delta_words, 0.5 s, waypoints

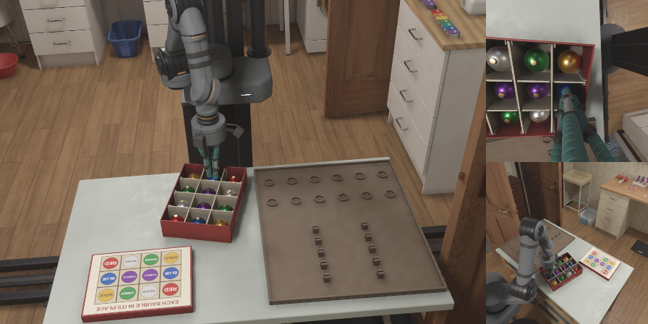R -141 1098 1380, 0 100 0, -58 0 81, 9. Base. Camera 1164, -3 61 79, 100 4 0

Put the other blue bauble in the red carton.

R right 0 tipaway 0 open 13 B500500500
